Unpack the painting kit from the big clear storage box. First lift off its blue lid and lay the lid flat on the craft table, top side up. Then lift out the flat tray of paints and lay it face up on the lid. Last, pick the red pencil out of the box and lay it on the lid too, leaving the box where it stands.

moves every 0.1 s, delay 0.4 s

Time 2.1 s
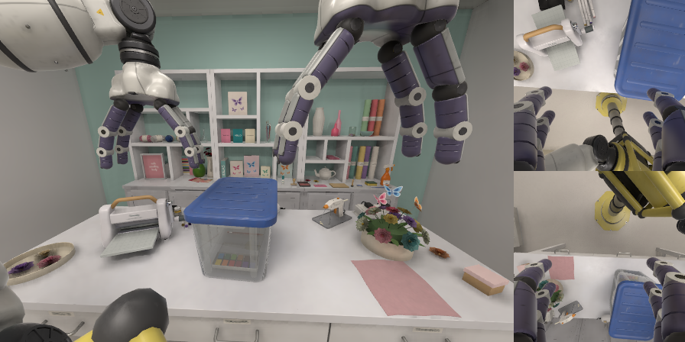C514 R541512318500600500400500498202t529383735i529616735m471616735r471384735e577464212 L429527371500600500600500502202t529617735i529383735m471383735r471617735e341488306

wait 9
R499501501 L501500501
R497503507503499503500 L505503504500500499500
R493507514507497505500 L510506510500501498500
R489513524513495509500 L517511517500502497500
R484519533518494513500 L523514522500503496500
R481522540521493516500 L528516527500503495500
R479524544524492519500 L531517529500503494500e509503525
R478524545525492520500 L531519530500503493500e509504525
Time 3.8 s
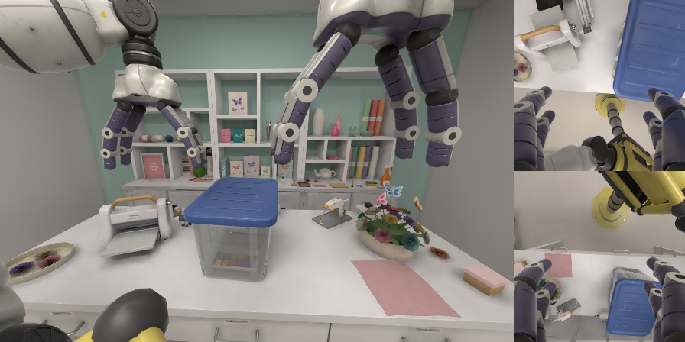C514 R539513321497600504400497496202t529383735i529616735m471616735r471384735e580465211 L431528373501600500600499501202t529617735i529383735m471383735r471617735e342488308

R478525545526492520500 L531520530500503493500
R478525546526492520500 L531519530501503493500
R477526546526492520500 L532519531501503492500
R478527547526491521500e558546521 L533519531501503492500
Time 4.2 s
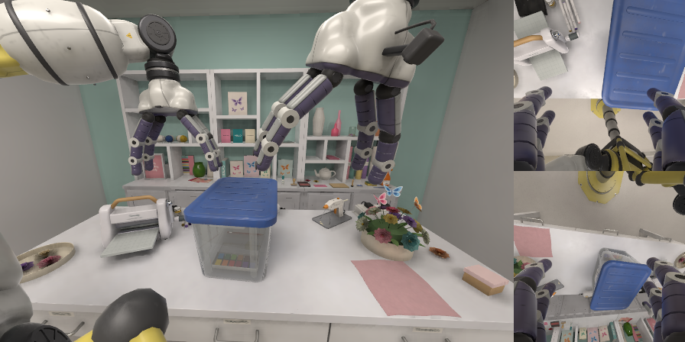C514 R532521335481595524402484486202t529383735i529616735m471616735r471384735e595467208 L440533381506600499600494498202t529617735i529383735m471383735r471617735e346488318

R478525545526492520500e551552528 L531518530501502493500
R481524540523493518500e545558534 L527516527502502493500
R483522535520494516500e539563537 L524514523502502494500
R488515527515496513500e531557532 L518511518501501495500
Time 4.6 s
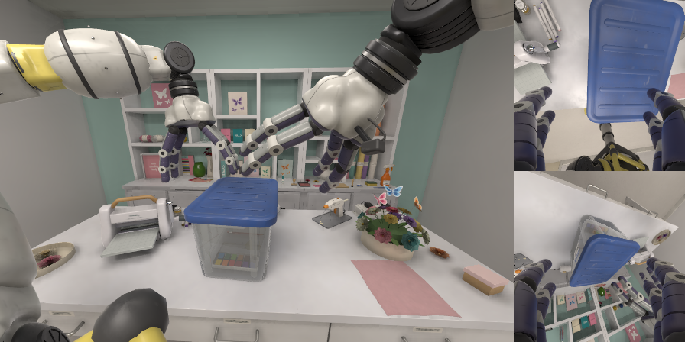C514 R520532358452572551413468464202t529383735i529616735m471616735r471383735e616478211 L455542395515599497599485493202t529617735i529383735m471383735r471617735e351490330

R492511518510498510500e523547524 L512507512501501496500
R496504509506499506500e514530514 L506503505
R498502503503500503500e507514505
hold
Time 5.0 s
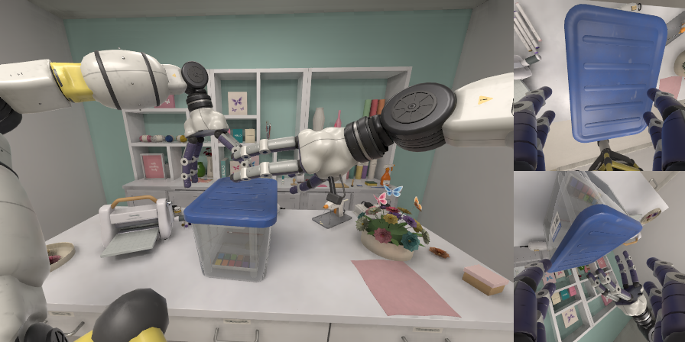C514 R511540375433541562426464444202t529383735i529616735m471617735r471383735e632499225 L467549406522597496597478489202t529617735i529383735m471383735r471617735e357492340

hold
R500506500 L502505500501499499500
R499513500 L504512500
R498518500500499501500 L505517499
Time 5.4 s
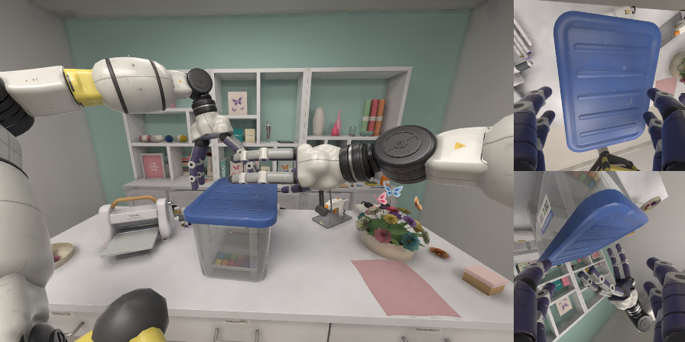C514 R509542380429530563430463439202t529383735i529616735m471617735r471383735e638512231 L471551410525597496596475488202t529617735i529383735m471383735r471617735e358493343

R498517500 L505517499500500499500
R497512500 L507512499
R494507500 L507506499
R492503501 L507502499
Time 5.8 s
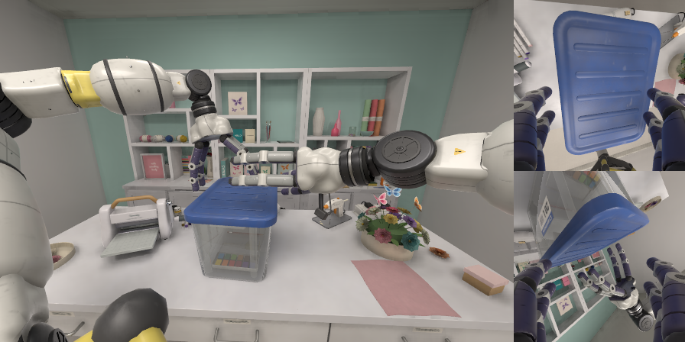C514 R508545380429529564430463439202t529383735i529616735m471617735r471383735e638513232 L471553410526597497596474489202t529617735i529383735m471383735r471617735e357494343

R493501501 L507501499
R495500501 L507500499
R496500501 L506500499i500503501m500504501
R496500501 L506500499i500506502m500506502
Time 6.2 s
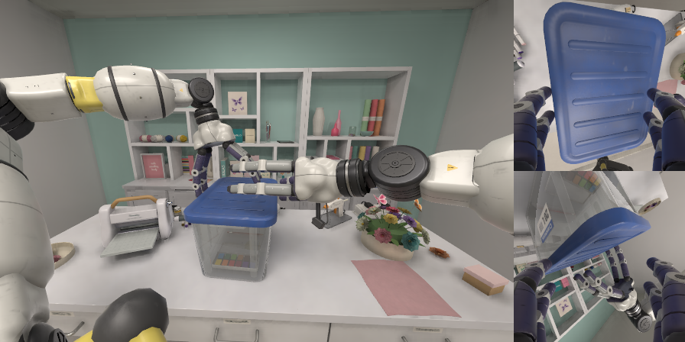C514 R507549380428528563431463438202t529383735i529616735m471617735r471383735e639517234 L474558409526596497596474489202t529617735i529383735m471383735r471617735e357495344

R495500501t500503501 L505500499i500507503m500507503
Rt500504502 L504499499i500509504m500509504
R496499500t500506502 L504498499i500510504m500510504
R497497500t500507503 L503496500i500512505m500512505
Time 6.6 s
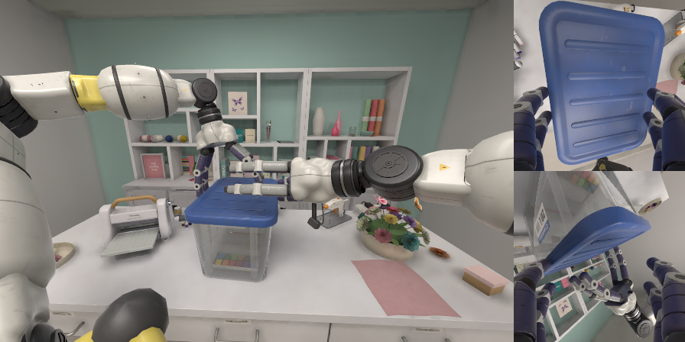C514 R505550381428529564430463439202t530381734i529616735m471617735r471383735e637515235 L476558409525597498596474488202t529617735i529378733m471378732r471617735e359494344

R497494500t500508503 L503493500i500513505m500513505
R497488500t499510504 L502487499i500514505m500513505
R496483500t499511504 L502483499i500513505m500513505
R496483500t499512505 L503482499i500514505m500514505
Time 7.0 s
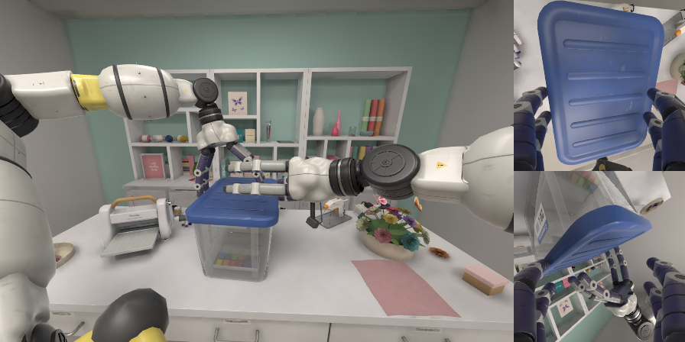C514 R505550381429530564429463439202t530378733i529616735m471617735r471383735e636512234 L477558409525597498596475488202t529617734i529377732m471377732r471617735e359493344

R496486500t499513505 L503486499
R495492500t499515505 L503491499i500513504m500513504
Rt499516505 Li500513504
R494500500t500516505 Lm500512504
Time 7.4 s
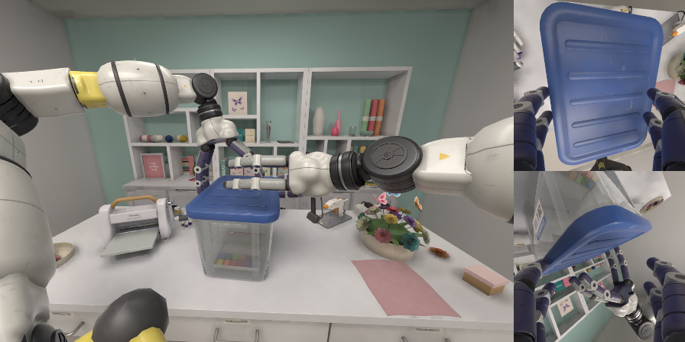C514 R505546381430530565429463440202t530378733i529616735m471617735r471383735e634510233 L477554409526597498596474488202t529617735i529380734m471380734r471617735e360492344

Rt500516505
R495499499t500516505 L505499499m500512504
R499499498 L509499498i500512504
R506500497t499516505 L516499496
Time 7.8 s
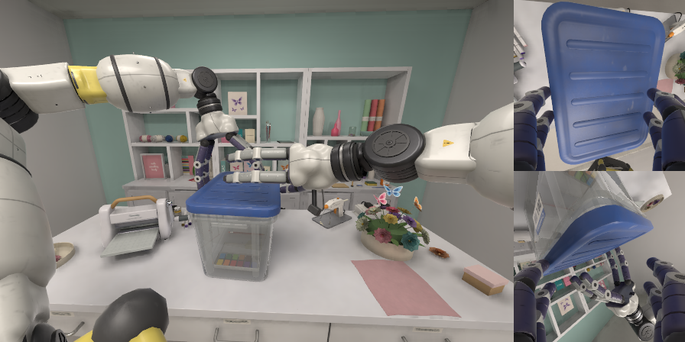C514 R505542381430531565428464440202t529379733i529616735m471617735r471383735e633507232 L476550409525597498596475488202t529617735i529383734m471383734r471617735e361491343

R515500495 L526498494
R524500493 L534498492e517494508
R533500492t500516506 L543499491m500513504e521496514
R539501491 L550499489e524500520
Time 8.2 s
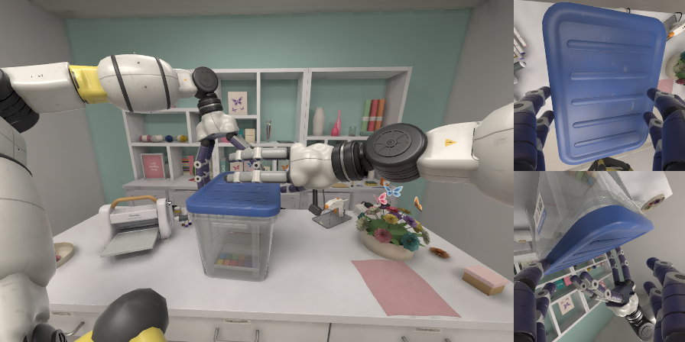C514 R506542381431531566428464441202t530382734i529616735m471617735r471383735e633506231 L477550409525597497596475488202t529617735i529383734m471383734r471617735e362490343

R542501490 L553498489e527500520
R544500489 L554498488i500513504e529502521
R543501490 L554498488e529504522
R544501491 L554499489e529507525
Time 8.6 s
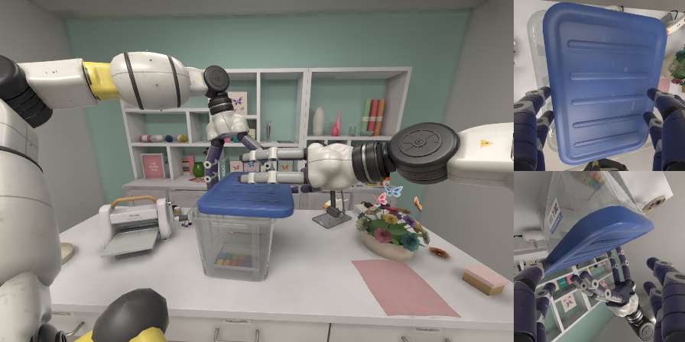C514 R518542379431531566427464441202t529383734i529616735m471617735r471383735e641510225 L489550406525597498596475488202t529617735i529383735m471383734r471617735e369487346

R544501491 L554498489e530509526
R544500490 L554498489e532509524
R543501490t499515504 L554498488i500512504e533510523
R544500490 L555499488m500513505e536511523
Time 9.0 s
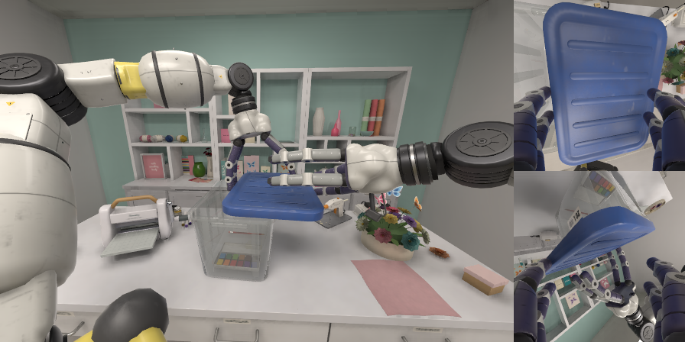C514 R538542374431531566427464441202t530383735i529616735m471617735r471383735e653517216 L508550402523597498596476488202t529617735i529383735m471383734r471617735e383486354

R544501490 L555499489e537511521
R543501490 L555500488i500511504e538513520
R542505491 L553502489e537515520
R538511492 L550509489e534516518
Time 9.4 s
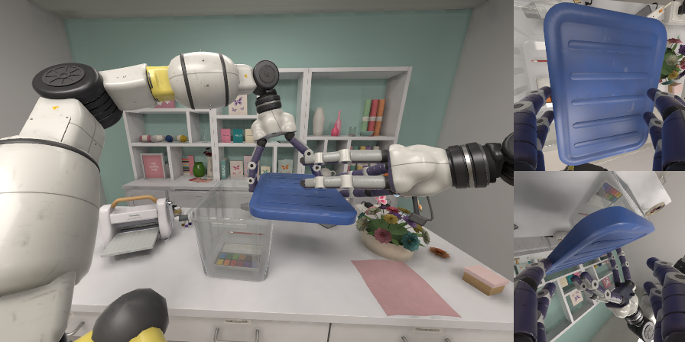C514 R558542370431531566427464441202t530383735i529616735m471617735r471383735e663526207 L528549398523597498597477488202t529617735i529384735m471383734r471617735e399488363

R526526494 L537524492e520515516
R510540497t499513504 L522540495e503515513
R497551500 L509549498m500514504e492517514
R492553501 L504551500e487519514
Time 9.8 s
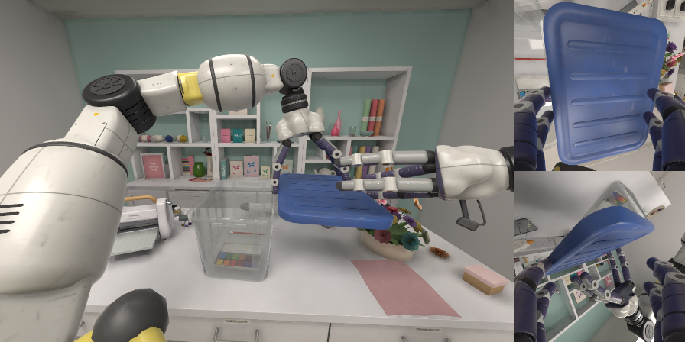C514 R578542366431531566428464441202t529384735i529616735m471617735r471383735e670534199 L549549394523597498597477488202t529617735i529383735m471382734r471617735e416492371

R491551501 L503549500e487518513
R489552500 L501549499m500515505e488518513
R487553501 L499550499e489518513
R486553502 L498550500e489518512
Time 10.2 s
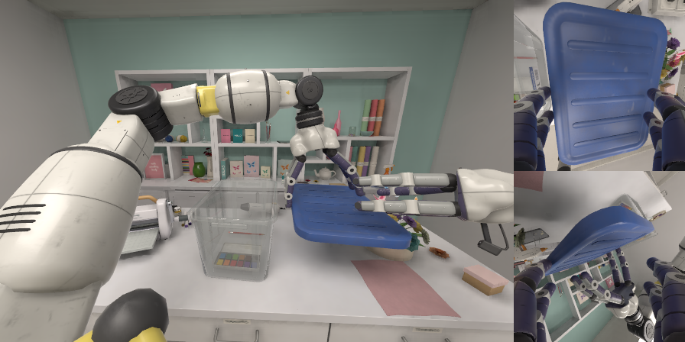C514 R587557364431531566428464441202t529384735i529616735m471617735r471383735e675544195 L558564392523597498597477488202t529617735i529383735m471382734r471617735e423497376

R486550501 L498547499e490517511
R485545500t500515505 L498543499m500516505e491516510
R487537501 L499535500e493513508
R488530500 L500528500e495511507
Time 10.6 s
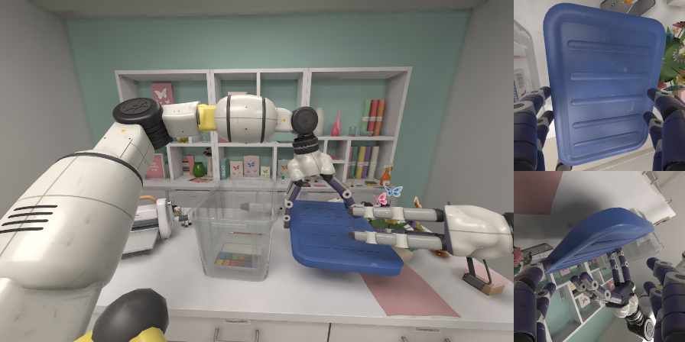C514 R586577364431531566427464441202t529383734i529616735m471617735r471383735e677555195 L557584392524597498596476488202t529617735i529383735m471382734r471617735e420504380

R489522501 L502519499i500513503
R490518500 L504514499
R491515500 L504512499
R491515500t500517506 L504513499i500513504m500516505
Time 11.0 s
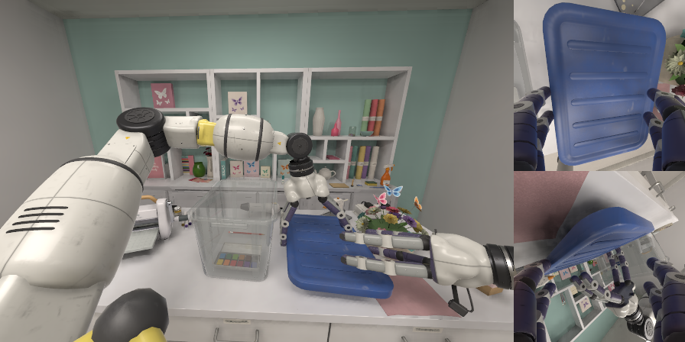C514 R584595364431531566427464441202t529382734i529616735m471617735r471383735e678565197 L555602392525597498596475488202t529617735i529383735m471382734r471617735e418509384

R491514500 L504512499
R491512500 L504510499m500516505
R491507500t499518505 L505505499i500512505
L505501499
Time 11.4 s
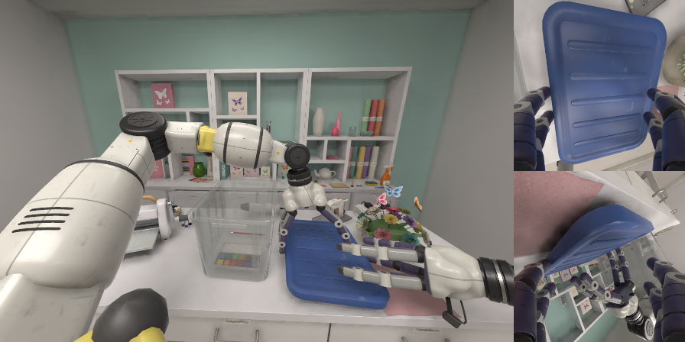C514 R583602364431531566427464441202t530382734i529616735m471617735r471383735e679569197 L555609393525597498596475488202t529617735i529383734m471383734r471617735e418512386

hold
R491503500t501516505 Lm500517506
L504500499
R494502500 L499500500
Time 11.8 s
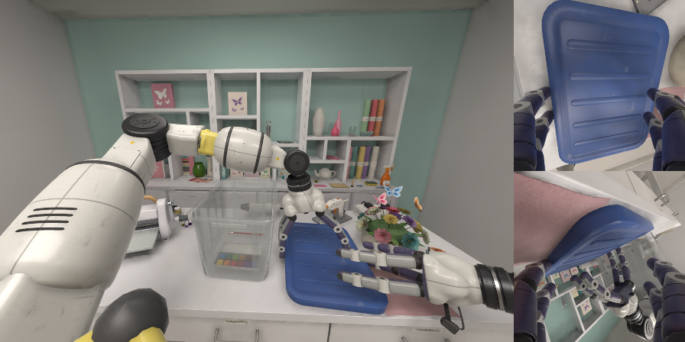C514 R583607364432531566427465441202t529383735i529616735m471617735r471383735e679572197 L554614393524597498596475488202t529617735i529383734m471383734r471617735e418513386

R498502499 L494500500
R501502498 L492500501
R504500498t500512503 L493498501i500508503m500513504
R507495499t500508502 L496494501i500505502m500510503
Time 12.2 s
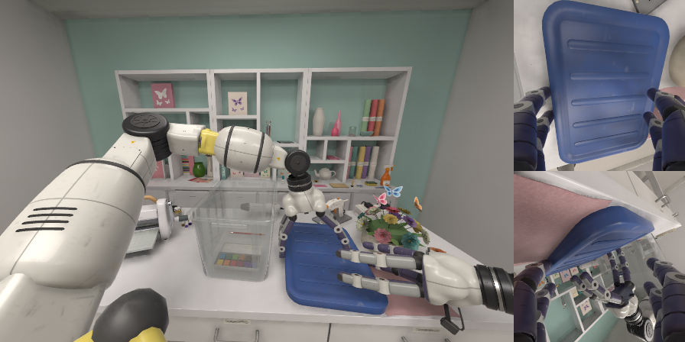C514 R584607364432531566427466441202t529384735i529616735m471617735r471383735e679572197 L554614393524597498596476488202t529617735i529384735m471383735r471617735e418512386

R507491499t500504501 L499490500i500501500m500507502e494502500
R504485500t500499500 L501484499i500497499m500503501
R500482500t500497500 L501480500i500492497m500501500
R499485500t500493498 L501484500i500491497m500496498
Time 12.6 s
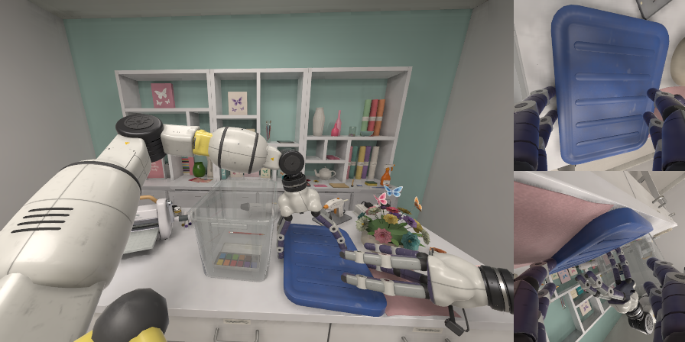C514 R585607363430530565429464440198t530392738i529616735m471617735r471383735e679574196 L551614393526597498596474488200t529617735i529391738m471390737r471617735e414513386

Rt500491497 Lm500490496
R501501501t499492497 Lm500490496
Lm500493498
R500498500 L500498499t500492500i500505499m500504499r500494500
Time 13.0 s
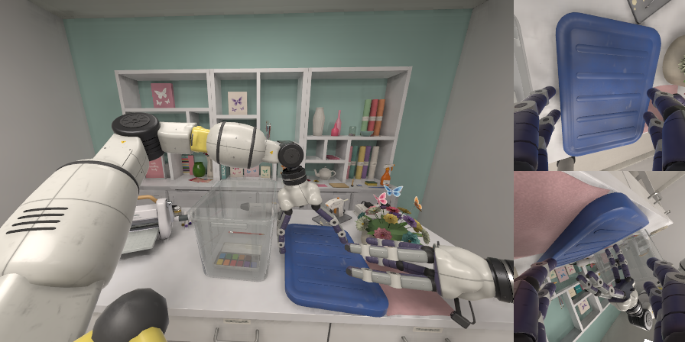C515 R587601363428529563431463438198t530393738i529616735m471617735r471383735e679574196 L551608393527596498596473488201t529617735i529390737m471395739r471617735e412512385

R501489499 L501489499t500487500i500511499m500512500r500488500
R502478499 L504478499t500488500i500510500r500488500
R503460499 L506462498t500492500i500511500m500511500r500489500e505489494
R504447498 L508448498t500495500i500511500m500511500r500489500e508485491
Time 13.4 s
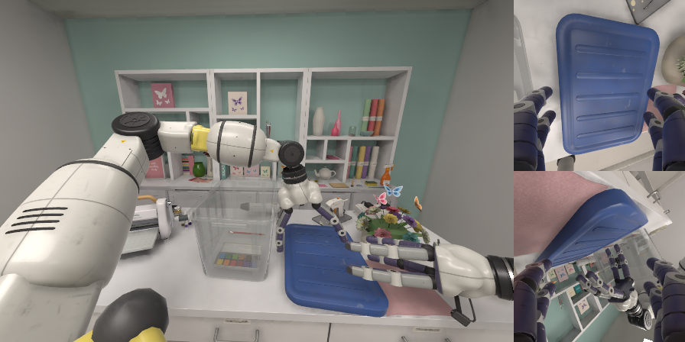C514 R587600363428529563431463438202t529384735i529616735m471617735r471383735e679573197 L551607393526596497596473489202t529617735i529384735m471384735r471617735e412512385

R506439494 L508440498500502501500t500496500i500511500m500510500r500490500e511481489
R506436487 L508435498500506502500t500494500i500504500m500504500r500496500e515480488
R509438476 L507432498502515503500t500493500i500504500m500503500r500497500e520482489
R511445466501500499500 L503434499504525504500t500498501i500510501m500510501r500490501e524486491
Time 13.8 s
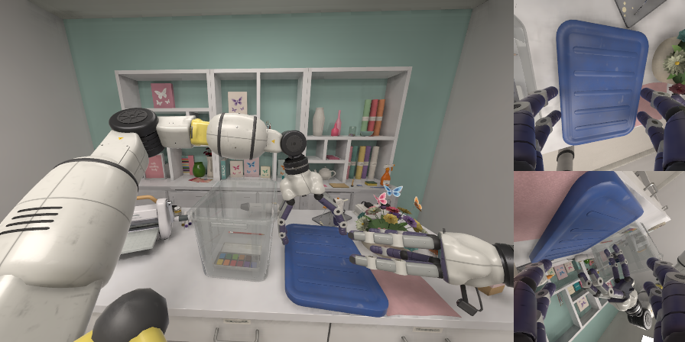C514 R588589363428528563431462438202t529383735i529616735m471617735r471383735e679569196 L553596392527596497596473489177t529601735i529399735m471400735r471601735e413509384

R514450459 L494439500505531504500t500500499i500502500m500501500r500498500e521489493
R518451455 L482444502505535505500t500498500i500505500m500505500r500495500e513492494
R527460455 L462463503505534505500t500485501i500518501m500518501r500482501e494499499
R538470457 L446483506505532505500t500498500i500497499m500497499r500503499e474507503
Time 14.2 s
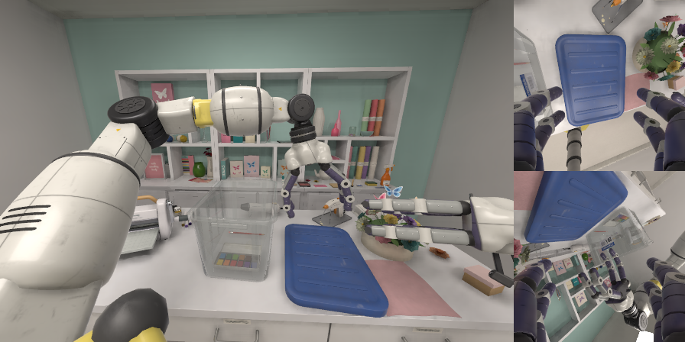C514 R590566358428529563431462438202t529383735i529616735m471617735r471383735e679554190 L556572391525597496594474479163t529594735i529406735m471407735r471594735e418502379

R549482461 L435498508505530505500i500492499e461514506
R552489464 L434502506504528505500e459517506
R553494467 L433503506504527506500e459518505
R548495471 L433504506504527507500e461518503
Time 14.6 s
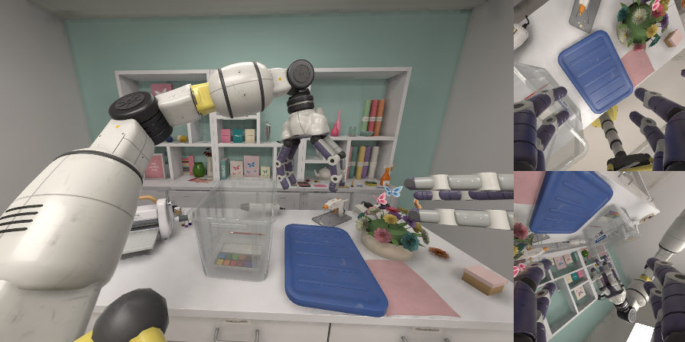C514 R600546338430529565429464439202t529383735i529617735m471617735r471383735e680546173 L545550392517598493571483431140t529586736i529421736m471421736r471580736e421500378

R536496478 L432504507504528507500e461520502
R523498486 L433505506504528507500e461519499
R511500494 L436513505503528506500e459515494
L442524504503526506500e459517493
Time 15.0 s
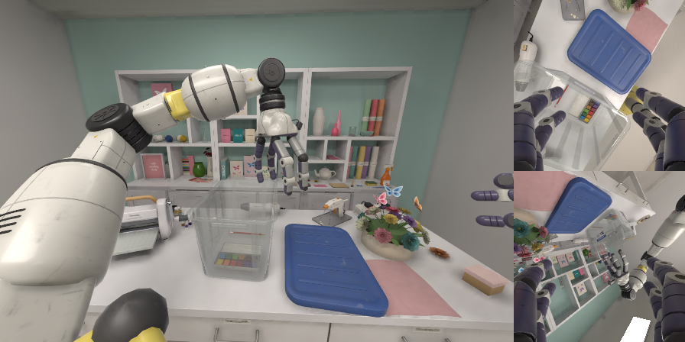C514 R621541323429528565430464439202t529383735i529617735m471617735r471383735e682549157 L518550395510599495538491408157t529592735i529409735m471409734r471592734e402507380

L460542501502516506500e464512490
L479558499e474508491
R501502501 L493567497
L498566497
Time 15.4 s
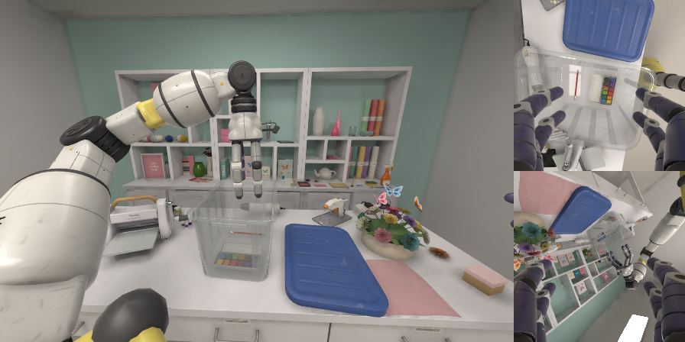C514 R629539317429528564430463438202t529383735i529617735m471617735r471383735e682551151 L494552397505600499503499400158t529592735i529409734m471408734r471592734e383515380

L499562498499500500500
L499554497
R500500499 L500540497
L500527498e494515504
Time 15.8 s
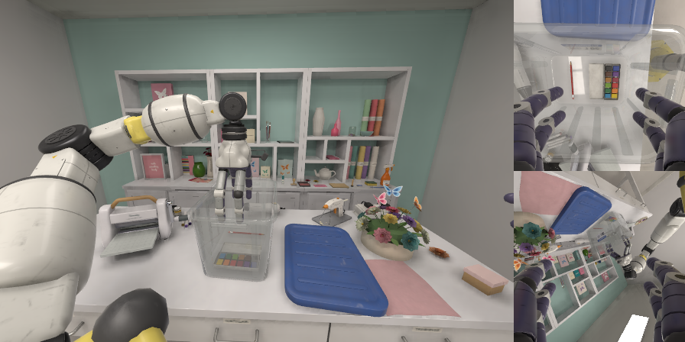C514 R629539318428528564430463438202t529383735i529617735m471617735r471383735e682551152 L483577396500600501489501401158t529592735i529409734m471408734r471592734e370521377

L500513499e496511503
hold
R500501501
hold
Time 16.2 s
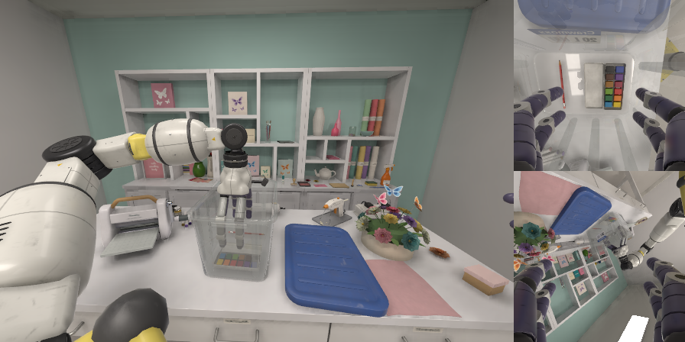C515 R629539317428528564431463438202t529383735i529617735m471617735r471383735e682551152 L483597395500600500489500401158t529592735i529409734m471408734r471592734e368529379

hold
hold
L499510499
L499521497
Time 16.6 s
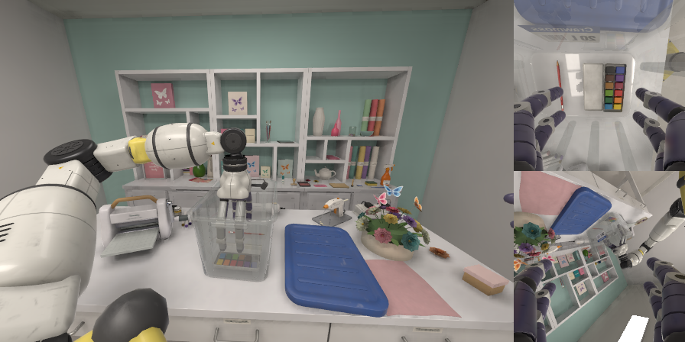C514 R629540318428528564431463438202t529383735i529617735m471617735r471383735e682551152 L483599395500600500488500401158t529592735i529409734m471408734r471592734e367532380

L497532496499500501500
L497534495
L498530496
L499522497
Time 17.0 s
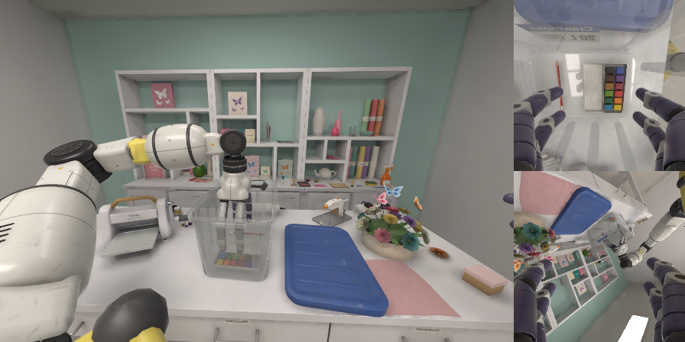C514 R629540318428528564431463438202t529383735i529617735m471617735r471383735e682551152 L483602395500600500488500401158t529592735i529409734m471408734r471592734e366532380

L500516498
L499514499e497510502
L499513499r500503500
L500512499
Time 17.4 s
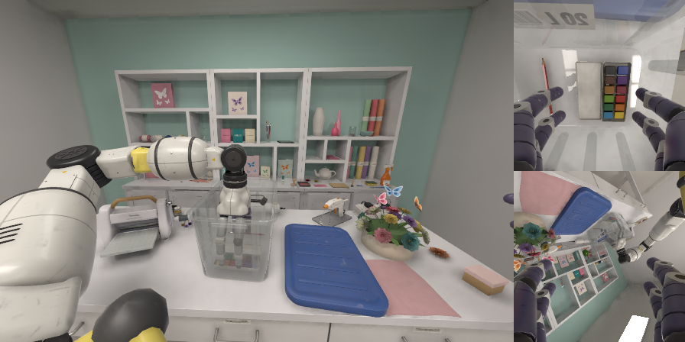C515 R629540317428528564431463438202t529383735i529617735m471617735r471383735e683551152 L482614393499600499488499401158t529592735i529409734m471408734r471590735e366536381

L500507499r500504500
hold
Lr500504499
hold
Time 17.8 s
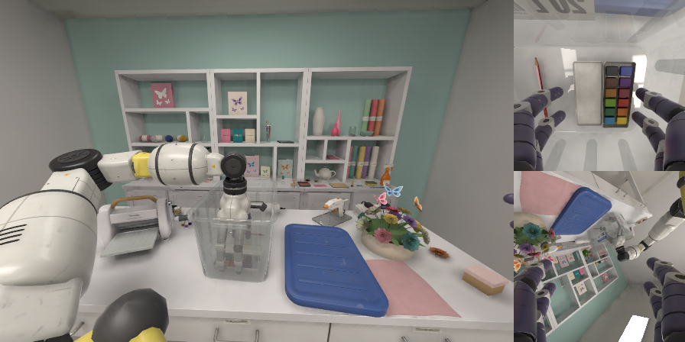C515 R629540317428529564430463438202t529383735i529617735m471617735r471383735e683551152 L482620393499600499488498401157t529591735i529409734m471408734r471590735e365539382

hold
L500501499
L500503499
L500500500
hold
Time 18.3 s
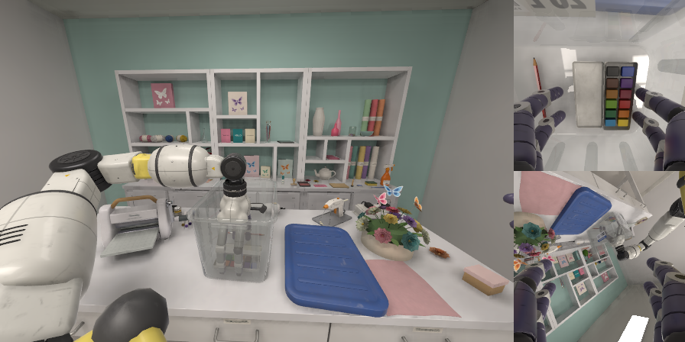C514 R629540318428528564431463438202t529383735i529617735m471617735r471383735e682551152 L482621393500600499488499401157t529591735i529409734m471408734r471591735e365540382

hold
hold
hold
hold
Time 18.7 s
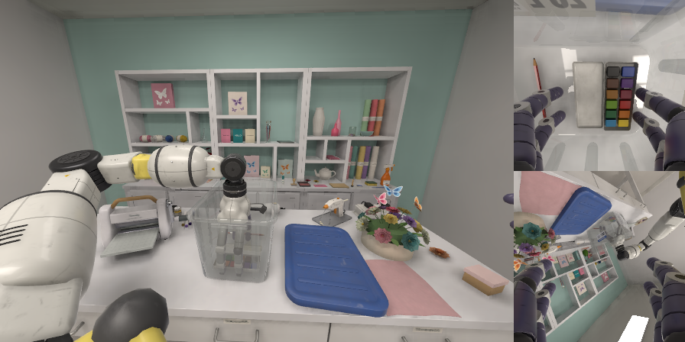C514 R629540318428528564431463438202t529383735i529617735m471617735r471383735e682551152 L482621393500600499488499401158t529591735i529408734m471408734r471592735e365540382

L500498498501500500500t500495500i500505500m500505500r500497500
L500497498502499500500t500488500i500512500m500513500r500488500
Li500512500m500513500r500488500
L500499499t500504500i500513500m500513500r500488500
Li500513500m500513500r500488500
Li500512500m500513500r500501500
Li500512500m500513500r500504500
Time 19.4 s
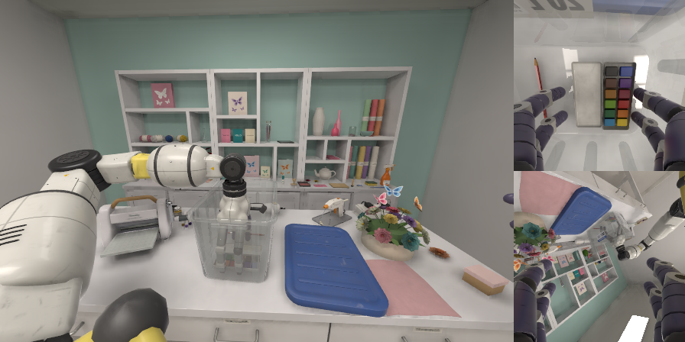C514 R629540318428528564431463438202t529383735i529617735m471617735r471383735e683551152 L482621393500600501489501401142t529583735i529416734m471417734r471585735e365540382

Li500512500m500511500
Lt500485500m500508500r500486500
Lt500477500i500516498m500517498r500472499
Lt500474499i500524496m500525496r500463497
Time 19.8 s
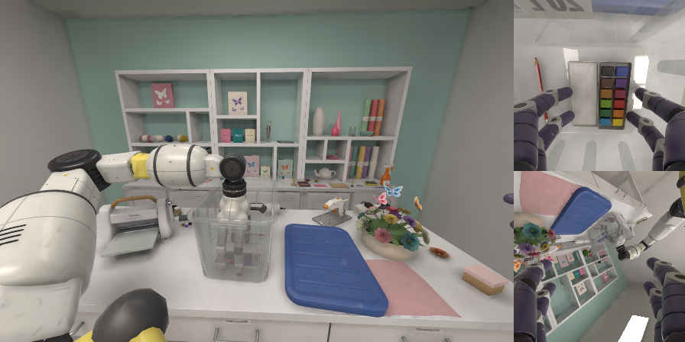C514 R629540318428528564431463438202t529383735i529617735m471617735r471383735e683551152 L482620393500600501489501401134t529590735i529431734m471432734r471577735e364539382

Li500526496m500527496
Lt500483500i500527496m500528496
Lt500484500i500528496r500467498
hold
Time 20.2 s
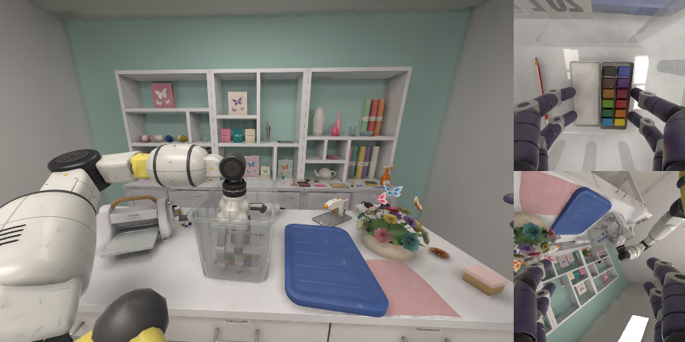C514 R629540318428528564431463438202t529383735i529617735m471617735r471383735e682551152 L482620393500600501489501401118t529579735i529436734m471436734r471578734e364539382

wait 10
L500494501
L500487501
L500478501
L500471501
L501459503500500500500
L501449504e505483496
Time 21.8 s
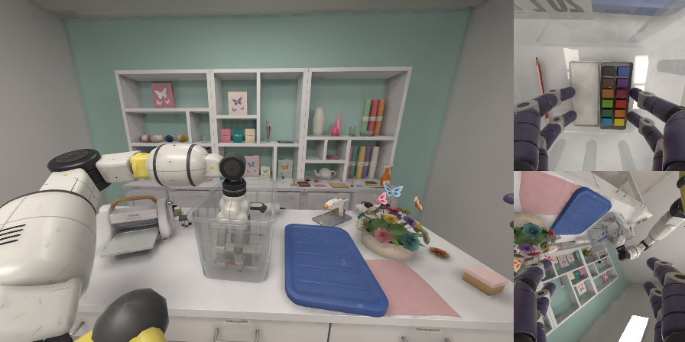C514 R629540318428528564431463438202t529383735i529617735m471617735r471383735e683551152 L482619393500600501489501401117t529577735i529435735m471435735r471577734e364539381

L501441504
L501437505
L502434506
L502433506e514471493
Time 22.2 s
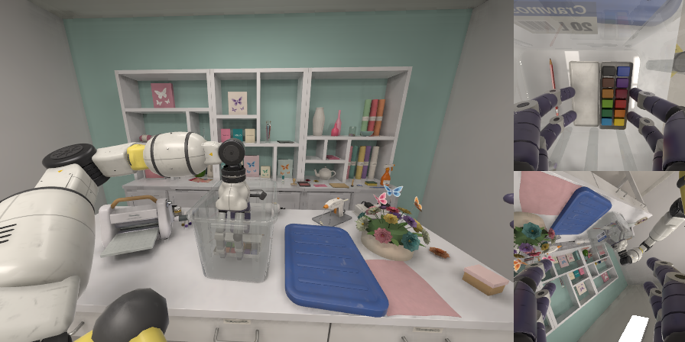C515 R629540318428528564431463438202t529383735i529617735m471617735r471383735e683551152 L482606393500600501489501401117t529577735i529435735m471435735r471577734e365535380

L502435505e516472493
L506437504e519466490
L519441501501500500500e525453483
L534450497502501498500e531453484
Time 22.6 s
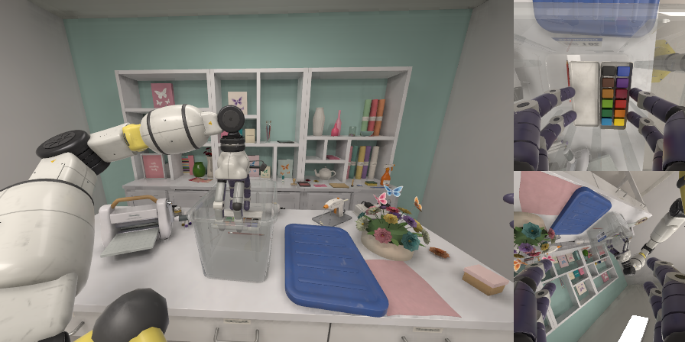C514 R629540318428528564431463438202t529383735i529617735m471617735r471383735e683551152 L482583395501600500489501401117t529577735i529435735m471435735r471577734e368525377

L549467493504501497500e537461489
L559483490504501496500e539472495
L564493488504501495500e539478498
L564495487504501493500
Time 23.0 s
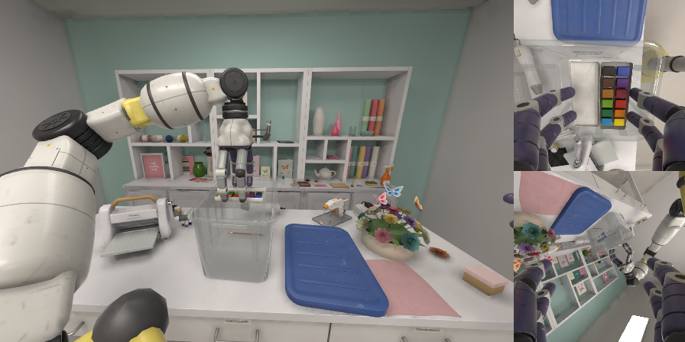C514 R629539318428528564431463438202t529383735i529617735m471617735r471383735e683551152 L487555397502600500489500401117t529577735i529435735m471435735r471577734e375512373

L564496486504502493500e536487501
L561497487503502493500e536493504
L562499489503502492500e535494503
L562504491502501492500e534494502
